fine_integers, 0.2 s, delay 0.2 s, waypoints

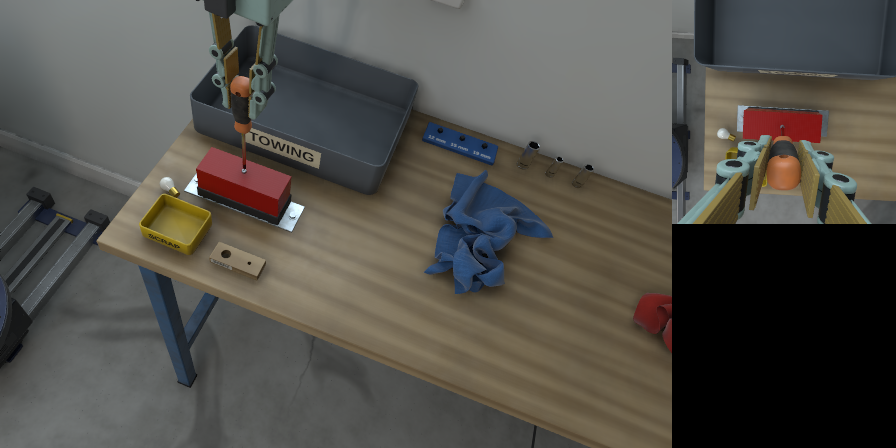R 790 370 261, 0 0 -100, 100 -6 0, 31. Camera 1084 -180 825, -12 57 -81, 92 37 12
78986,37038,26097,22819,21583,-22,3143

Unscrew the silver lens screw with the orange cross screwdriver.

79018,37096,25286,19651,24515,-33,2272
